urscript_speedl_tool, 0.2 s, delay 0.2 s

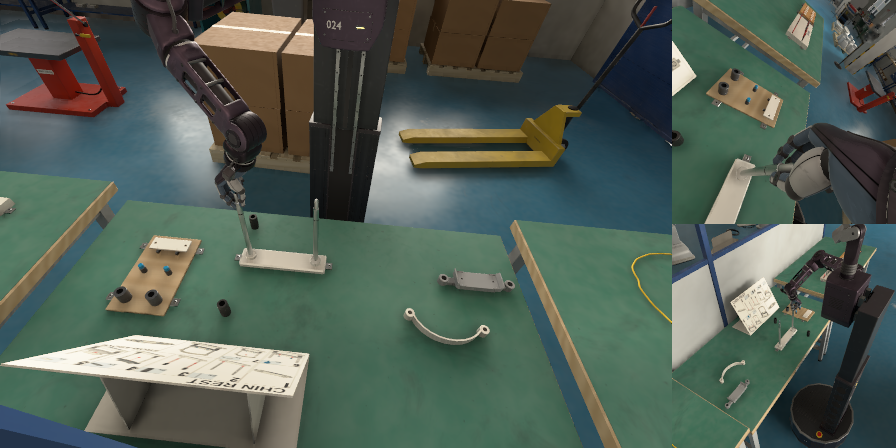R -205 509 532, 25 96 -10, -89 26 36, 3, tips 14 32 103, 21 51 105, 4 44 103, -8 36 47, -18 35 43. Base. Camera 741, 4 73 68, 100 -6 0

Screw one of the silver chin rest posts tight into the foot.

speedl(in_tool([-0.001, 0.001, 0.000, 0.00, 0.55, 2.11]), a=5)
rq_move(255)
set_thumb([-0.002, 0.006, -0.003])
set_index([-0.004, -0.009, -0.003])
set_middle([0.000, 0.000, 0.000])
set_ring([0.000, 0.000, 0.000])
set_little([0.000, 0.000, 0.000])
set_base([0.000, 0.000, 0.00])
